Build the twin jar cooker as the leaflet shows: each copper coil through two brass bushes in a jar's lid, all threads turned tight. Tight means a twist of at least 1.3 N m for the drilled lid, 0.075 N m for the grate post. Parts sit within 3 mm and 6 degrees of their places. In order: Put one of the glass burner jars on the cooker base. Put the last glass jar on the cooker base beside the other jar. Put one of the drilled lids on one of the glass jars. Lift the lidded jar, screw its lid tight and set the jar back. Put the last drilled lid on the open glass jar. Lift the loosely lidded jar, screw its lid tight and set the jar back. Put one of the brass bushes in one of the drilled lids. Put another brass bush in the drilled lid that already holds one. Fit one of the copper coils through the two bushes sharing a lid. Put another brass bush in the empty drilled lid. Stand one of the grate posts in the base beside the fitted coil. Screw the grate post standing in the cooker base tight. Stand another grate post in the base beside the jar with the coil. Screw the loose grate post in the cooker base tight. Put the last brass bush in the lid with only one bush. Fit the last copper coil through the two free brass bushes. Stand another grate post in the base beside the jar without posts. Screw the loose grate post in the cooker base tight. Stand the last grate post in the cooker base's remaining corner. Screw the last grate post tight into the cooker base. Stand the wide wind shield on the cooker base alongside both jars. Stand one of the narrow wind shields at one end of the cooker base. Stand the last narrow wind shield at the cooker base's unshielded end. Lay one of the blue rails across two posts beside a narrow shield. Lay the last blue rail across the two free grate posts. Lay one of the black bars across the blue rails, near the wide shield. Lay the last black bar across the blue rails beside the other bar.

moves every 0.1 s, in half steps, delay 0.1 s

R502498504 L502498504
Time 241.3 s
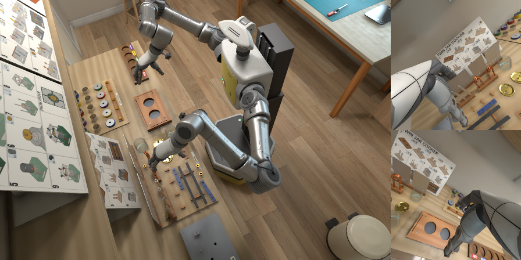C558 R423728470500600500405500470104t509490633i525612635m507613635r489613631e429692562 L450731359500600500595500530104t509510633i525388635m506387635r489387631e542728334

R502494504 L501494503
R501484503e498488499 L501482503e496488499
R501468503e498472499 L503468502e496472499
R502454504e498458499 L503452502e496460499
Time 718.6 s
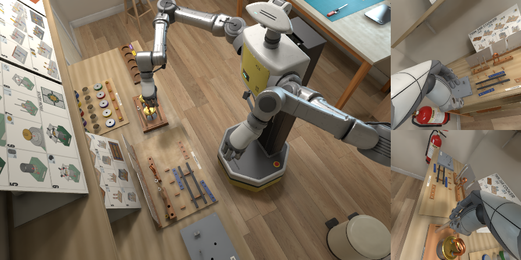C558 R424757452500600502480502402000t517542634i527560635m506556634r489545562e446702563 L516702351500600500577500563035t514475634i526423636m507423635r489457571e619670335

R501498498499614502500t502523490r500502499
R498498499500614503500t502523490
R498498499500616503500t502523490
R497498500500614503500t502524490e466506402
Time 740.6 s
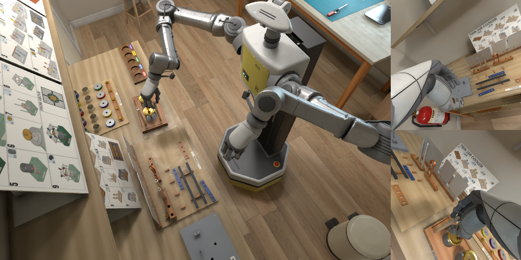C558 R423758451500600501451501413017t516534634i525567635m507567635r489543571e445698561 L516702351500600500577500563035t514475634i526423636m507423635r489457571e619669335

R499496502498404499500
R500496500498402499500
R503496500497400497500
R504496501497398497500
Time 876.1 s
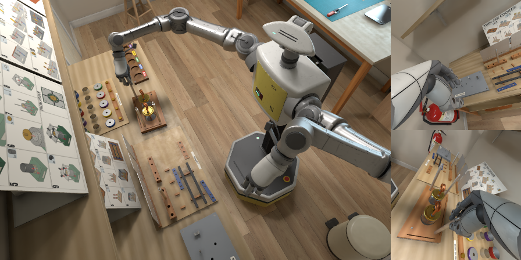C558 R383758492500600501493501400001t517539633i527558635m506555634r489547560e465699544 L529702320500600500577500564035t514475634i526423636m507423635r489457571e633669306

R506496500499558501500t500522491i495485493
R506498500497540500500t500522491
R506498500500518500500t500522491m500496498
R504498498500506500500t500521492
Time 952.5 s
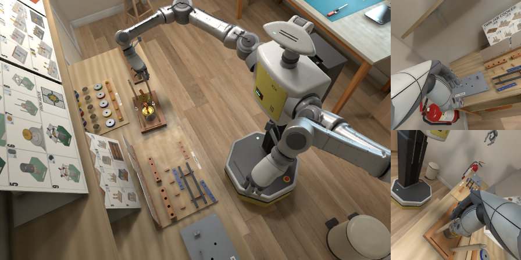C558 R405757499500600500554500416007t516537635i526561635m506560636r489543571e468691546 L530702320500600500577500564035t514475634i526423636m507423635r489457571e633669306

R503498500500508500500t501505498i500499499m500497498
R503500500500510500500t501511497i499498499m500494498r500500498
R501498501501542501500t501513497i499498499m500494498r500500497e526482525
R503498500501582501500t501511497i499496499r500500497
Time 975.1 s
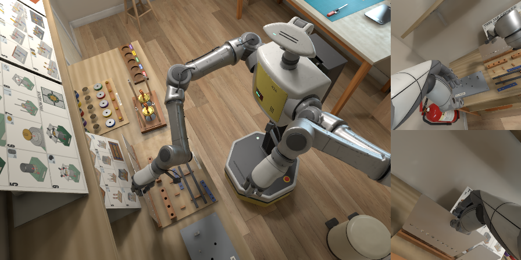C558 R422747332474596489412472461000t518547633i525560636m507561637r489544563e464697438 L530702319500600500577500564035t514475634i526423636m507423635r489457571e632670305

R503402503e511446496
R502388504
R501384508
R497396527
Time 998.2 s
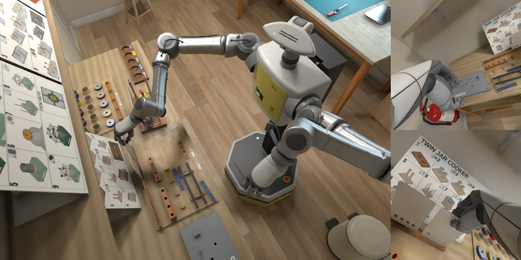C558 R390761399478597490411476462000t518547633i525560636m506561636r489545563e449706499 L530702320500600500577500564035t514475634i526423636m507423635r489457571e633669306

hold
R500484503e500486500
R500472503
R501464501
R503464503
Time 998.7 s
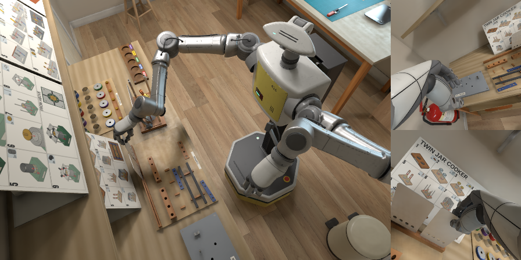C558 R390759399478597490411476461000t518547633i525560636m506561636r489545563e449704499 L530702320500600500577500564035t514475634i526423636m507423635r489457571e633669306

R502466504
R500470503
R501480501
hold
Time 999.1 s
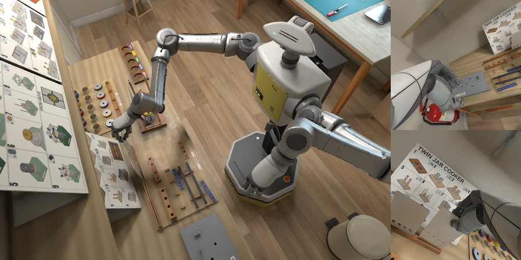C558 R390752399478597490411476462000t518547633i526560636m506560636r489545563e449700500 L530702320500600500577500564035t514475634i526423636m507423635r489457571e633669306

hold
hold
R496492526
R489484549500498500500e507486538
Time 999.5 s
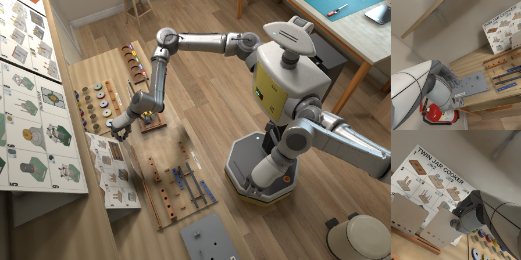C558 R390752399478597490411476461000t518547633i526560636m506560636r489545563e449699501 L530702320500600500577500564035t514475634i526423636m507423635r489457571e633669306

R479474578e512478562
R473468597500496500500e517476574
R470468610500496500500e524478585
R470474612500496500500e528480583
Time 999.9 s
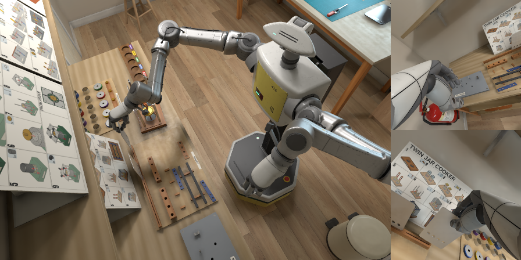C558 R386747412478597490412476460000t518547633i526560636m506560636r489545563e451696512 L530702320500600500577500564035t514475634i526423636m507423635r489457571e633669306

R469480614499496499500e530480577
R467486613499494499500
R466492614500494500500
R466496614500494500500
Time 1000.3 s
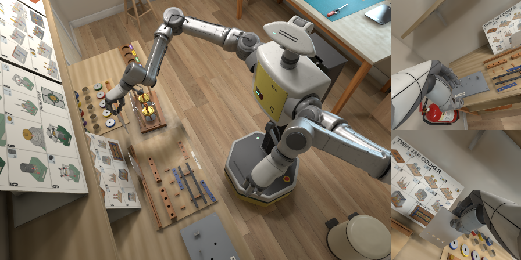C558 R378743438479597489413476456000t518547633i526560636m506560636r489545563e460692532 L530702320500600500577500564035t514475634i526423636m507423635r489457571e633670306

R466494614500494500500
R466496614500494500500
R467496613500494500500e528482538
R467496613500494500500e526480531
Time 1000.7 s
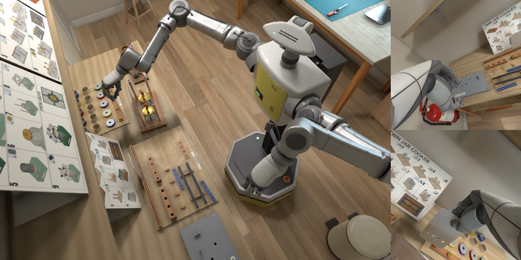C558 R372743458479597488415476453000t518547633i526560636m506560636r489545563e465690541 L529702320500600500577500564035t514475634i526423636m507423635r489457571e633670305

R470492612500492500500
R473496615501488499500
R481496609503478500500
R493500595501468501500
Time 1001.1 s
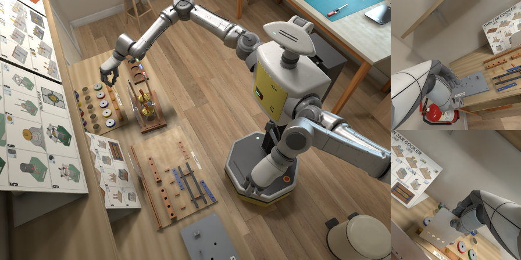C558 R365743481480597486418476448000t518547633i526560636m506560636r489545563e470687547 L530702320500600500577500564035t514475634i526423636m507423635r489457571e633669305

R503500575501462501500
R511502557501458499500
R514500547501458499500
R517502544501458499500
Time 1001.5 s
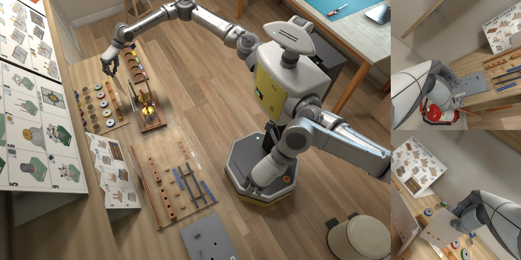C558 R365743499484597482436476427000t518547633i526560636m506560636r489545563e471692550 L530702320500600500577500564035t514475634i526423636m507423635r489457571e633670305

R517502544500458500500
R517502541501458499500
R518504540501458499500
R522506535501458499500
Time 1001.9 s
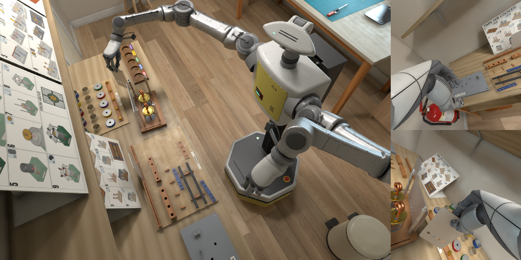C558 R367744508489597478460476412000t518547633i526560636m506560636r489545563e466698544 L529702320500600500577500564035t514475634i526423636m507423635r489457571e633669305

R527508527501458499500
R534508516503460497500
R541510505503460497500
R549512496503458497500e466502424
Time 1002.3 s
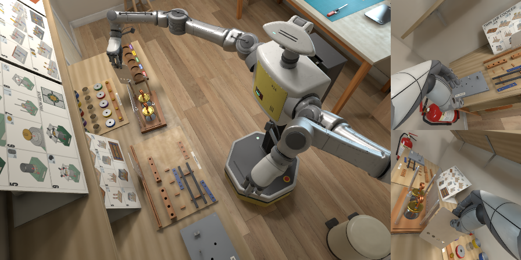C558 R372746514495597476487475404000t518547633i526560636m506560636r489545563e458701532 L529702320500600500577500564035t514475634i526423636m507423635r489457571e633670305

R555512490503458497500e481506462
R557510487503458497500e497512495
R559512488503458497500
R557514484503460497500
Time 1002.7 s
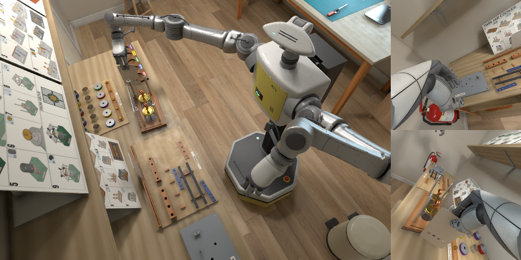C558 R382748512502597476515476404000t518547633i526561636m506560636r489545563e457702530 L529702320500600500577500564035t514475634i526423636m507423635r489457571e633670305

R550514467501468499500
R542512452501478499500
R534510450501486499500
R524508457
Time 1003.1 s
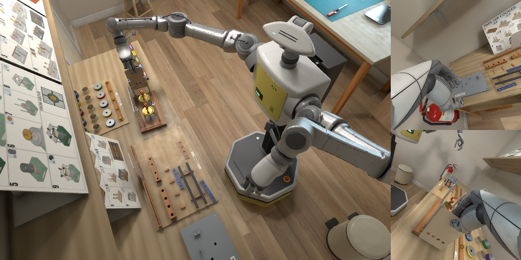C558 R390751505506597477533476409000t518547633i526561636m506560636r489545563e461705538 L529702320500600500577500564035t514475634i526423636m507423635r489457571e633670305

R515504474
hold
R504498498
R503498500
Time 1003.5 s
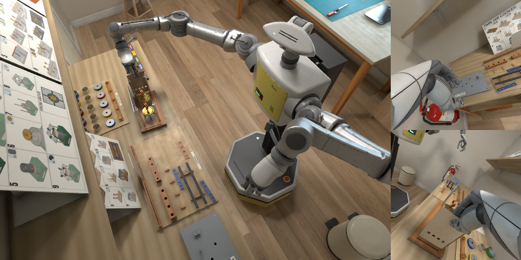C558 R393752501507597478535476409000t518547633i526561636m506560636r489545563e462705539 L529702320500600500577500564035t514475634i526423636m507423635r489457571e633670305

R503500500
R507506501496500507500
R510514504494500516500
R512514505494500516500
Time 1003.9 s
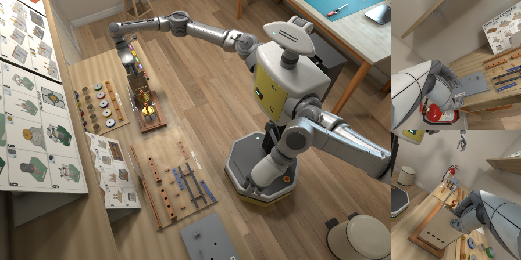C558 R393754501504597476536476410000t518547633i526561636m506560636r489545563e464706543 L529702320500600500577500564035t514475634i526423636m507423635r489457571e633670305

R509510505494500510500
R504506501
hold
hold
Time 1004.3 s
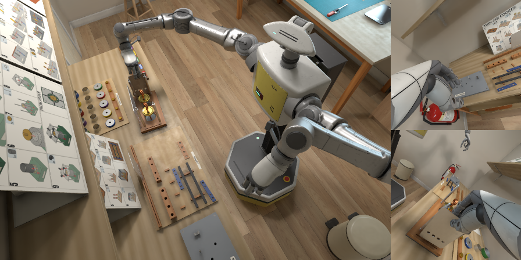C558 R393756502498596473537475410000t518547633i526561636m506560636r489545563e466707546 L530702320500600500577500564035t514475634i526423636m507423635r489457571e633670305

hold
hold
R504496501
R506496500
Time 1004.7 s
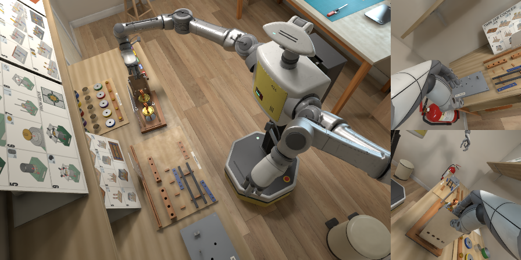C558 R393756502498596473537475410000t518547633i526561636m506560636r489545563e466706546 L530702320500600500577500564035t514475634i526423636m507423635r489457571e633670305

R507496498
hold
hold
hold
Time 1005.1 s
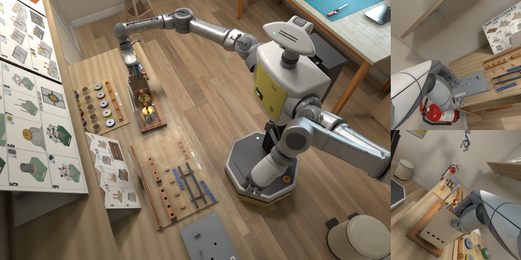C558 R394756501498596473537475410000t518547633i526561636m506560636r489545563e467706547 L529702320500600500577500564035t514475634i526423636m507423635r489457571e633670305

R501498501
R501500501
R501500501
R504500501
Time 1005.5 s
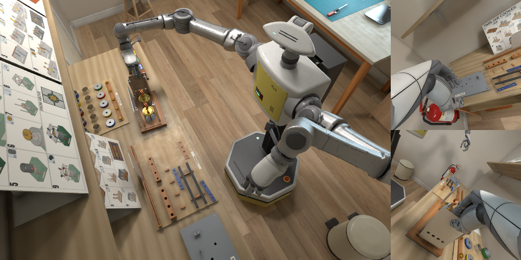C558 R394756502498596473537475410000t518547633i526561636m506560636r489545563e466706547 L529702320500600500577500564035t514475634i526423636m507423635r489457571e633670305

R503500500e495496493
hold
hold
hold
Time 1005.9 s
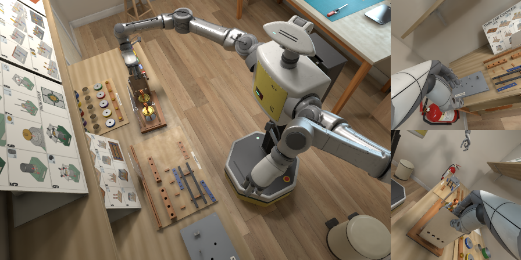C558 R394757502498596473537475410000t518547633i526561636m506560636r489545563e466706546 L530702320500600500577500564035t514475634i526423636m507423635r489457571e633669306

hold
hold
hold
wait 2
R503498500
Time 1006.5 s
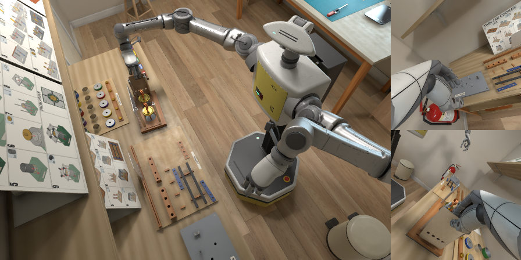C558 R394757502498596473537475410000t518547633i526561636m506560636r489545563e466706546 L529702320500600500577500564035t514475634i526423636m507423635r489457571e633669306

R503500500
hold
hold
R503498500
R504500498
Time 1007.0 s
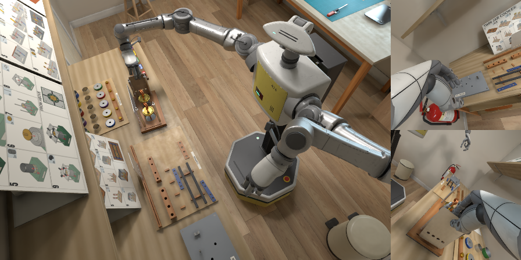C558 R394757502498596473537475410000t518547633i526561636m506560636r489545563e466706546 L529702320500600500577500564035t514475634i526423636m507423635r489457571e633669305

R504502498
R503500500
R503500500
R503500500
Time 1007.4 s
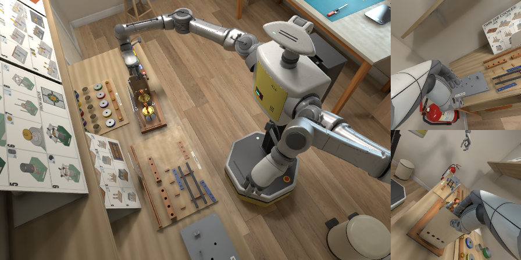C558 R394758502498596473537475410000t518547633i526561636m506560636r489545563e466706546 L529702320500600500577500564035t514475634i526423636m507423635r489457571e633669305

hold
hold
hold
R510498501501498501500
R517500505
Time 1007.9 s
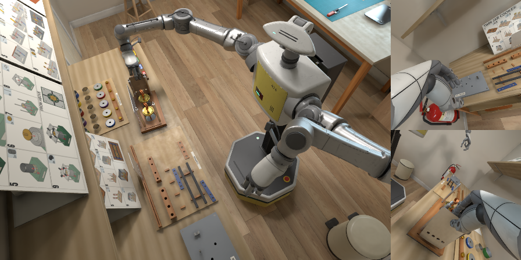C558 R394758502498596473537475410000t518547633i526561636m506560636r489545563e466707546 L529702320500600500577500564035t514475634i526423636m507423635r489457571e633669305

R513500503501498499500
R504498501501500496500
R494500495502500491500
R488502495504500490500
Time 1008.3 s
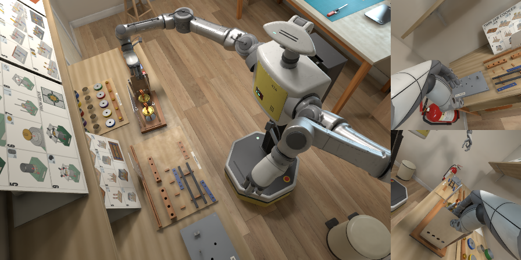C558 R395759502500597474538476411000t518547633i526561636m506560636r489545563e466707546 L530702320500600500577500564035t514475634i526423636m507423635r489457571e633669305

R487504494504500490500
R488508495504500493500
R493512496
R499514499501500499500
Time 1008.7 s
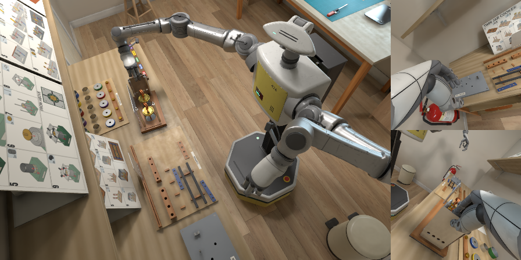C558 R392760501506597476536475410000t518547632i526561636m506560636r489545563e461709539 L529702320500600500577500564035t514475634i526423636m507423635r489457571e633669305

R503514500
R504510498
R503504500
hold
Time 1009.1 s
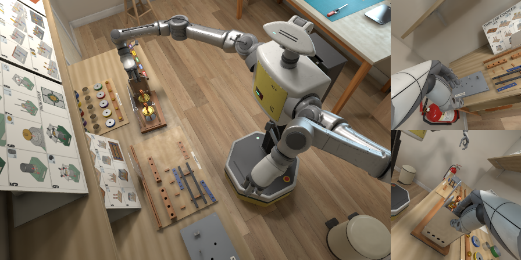C558 R392763501507597476536475410000t518547632i526561636m506560636r489545563e461710538 L530702320500600500577500564035t514475634i526423636m507423635r489457571e633669306

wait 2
Rt501504498i499497499m500499499
Rt500499500i500499500m500499500
Ri500501500m500501500
hold
Rt500499500i500501500m500501500
Ri500501500m500501500
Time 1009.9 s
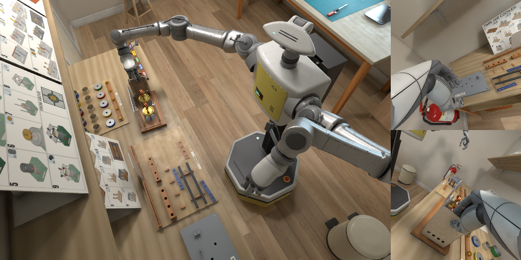C558 R392763501507597476536475410001t518545633i526563636m506562637r489545563e461710538 L529702320500600500577500564035t514475634i526423636m507423635r489457571e633669306

Rt499495500i500505500m500505500
R504498498t498490501i500506499m500507499r500499504
Rt498490501m501505499r500499506
Rt499493501i500502500r500499506
Rr500500504
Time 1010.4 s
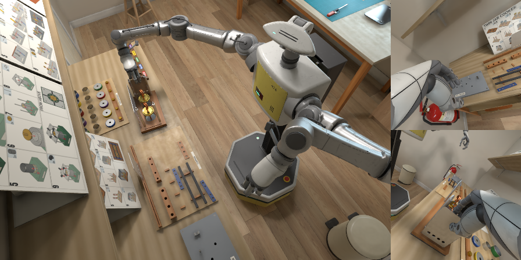C558 R392763501507597476536475410016t516537633i526568635m506568636r489543566e461710538 L529702320500600500577500564035t514475634i526423636m507423635r489457571e633669306

Rt500498501r500500503
hold
hold
R503490500
R503480500
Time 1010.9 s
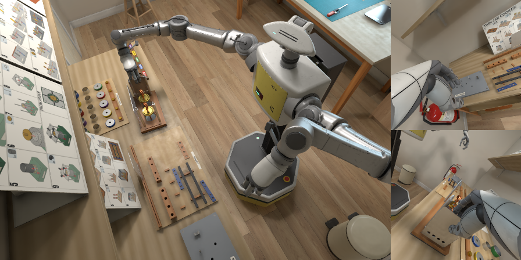C558 R392763501507597476536475410020t516533635i526569636m507569635r489543571e461710538 L529702320500600500577500564035t514475634i526423636m507423635r489457571e633669306

R503468500
R503460500
R503464500
hold
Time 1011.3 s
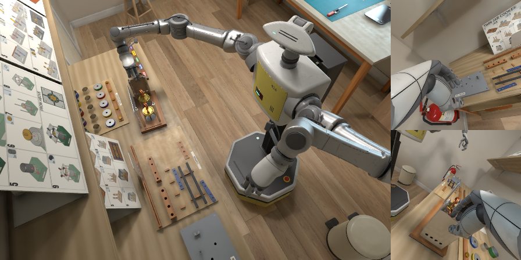C558 R392757501507597476536475410020t516533635i526569636m507569635r489543571e461707539 L529702320500600500577500564035t514475634i526423636m507423635r489457571e633669306

hold
hold
hold
R504474501
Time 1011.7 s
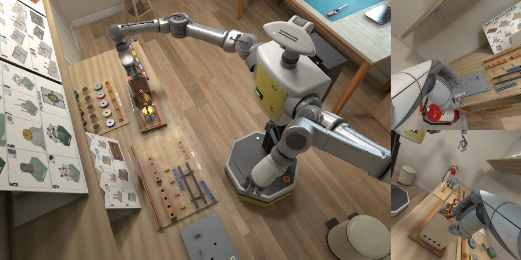C558 R392756501507597476536475410020t516533635i526569636m507569635r489543571e461707539 L529702320500600500577500564035t514475634i526423636m507423635r489457571e633669305

R507452495e501474499
R515438474500510500500
R526442446500520500500
R538462421500530500500
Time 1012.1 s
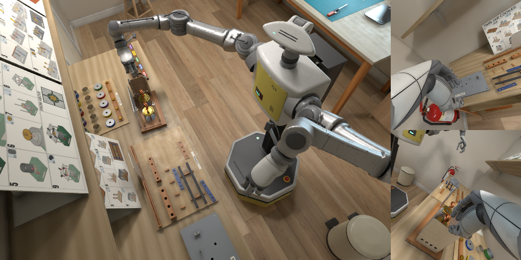C558 R393749499506597476534476409020t516533635i526569636m507569635r489543571e463703541 L529702320500600500577500564035t514475634i526423636m507423635r489457571e633669306

R545484404500536500500
R549496396497540500500e543472548
R549498394497540500500e538468536
R549498394497540500500
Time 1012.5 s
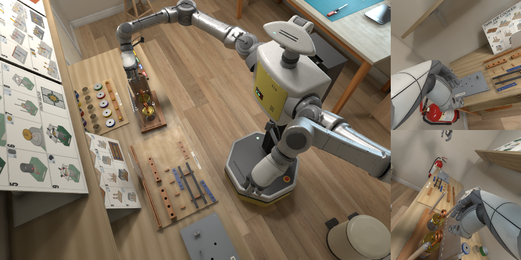C558 R402744479500597477508477403020t516533635i526569636m507569635r489543571e474695554 L530702320500600500577500564035t514475634i526423636m507423635r489457571e633670305

R549498394497540500500
R549498396496542502500
R547498395496542502500
R540496391496540502500
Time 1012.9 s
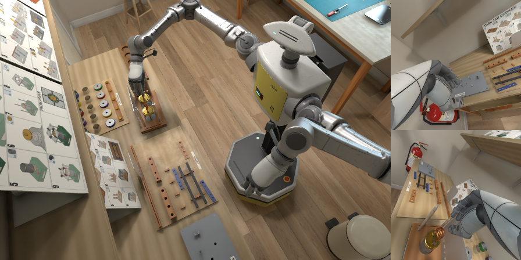C558 R410744457494597478480477405020t516533635i526569636m507569635r489543571e476690555 L530702320500600500577500564035t514475634i526423636m507423635r489457571e633670305

R530496388496536502500
R514496384496534502500
R500498382496536502500
R488500383497536503500
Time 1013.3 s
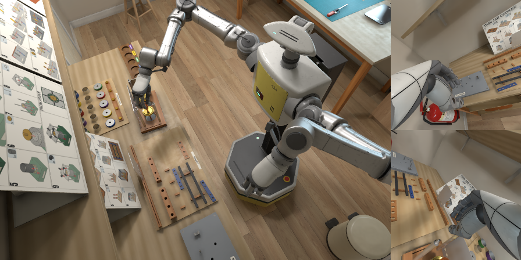C558 R414744435489597479456477413020t516533635i526569636m507569635r489543571e467694545 L530702320500600500577500564035t514475634i526423636m507423635r489457571e633670305

R484498382497536503500e431552397
R481496382497536503500e436544385
R481496382497536503500e444538376 Le496506496
R483498383497536503500e452534367
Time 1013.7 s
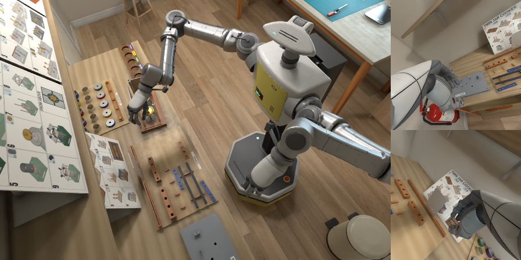C558 R411744414484597482438476425020t516533635i526569636m507569635r489543571e457700529 L530702320500600500577500564035t514475634i526423636m507423635r489457571e633669306

R481500385497536503500e463528361 Le494510492
R480498384499536504500e471522354
R482500385500536503500e483518347
R485506393500532503500e494516356
